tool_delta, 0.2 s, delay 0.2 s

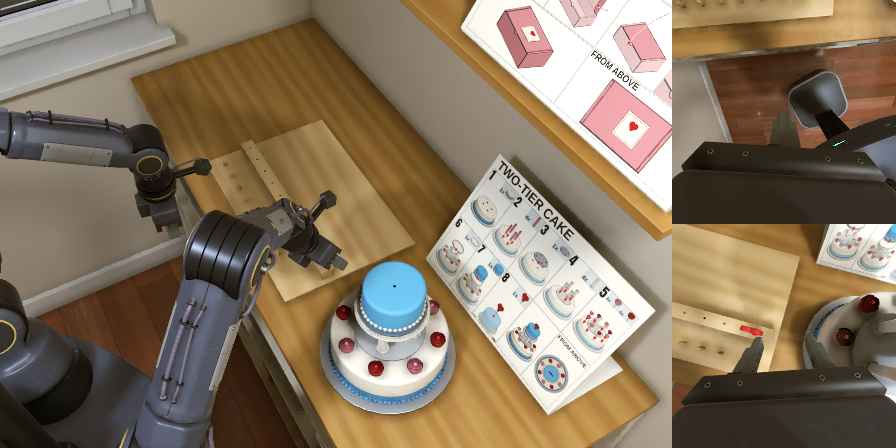R -27 1106 794, 37 88 31, 74 -7 -67, 60. L -327 1025 796, 1 100 1, 33 0 -94, 0. Base. Camera 1238, -1 78 62, 100 1 0

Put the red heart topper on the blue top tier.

R503502506500499500500 L506498502500499500501 B497501500
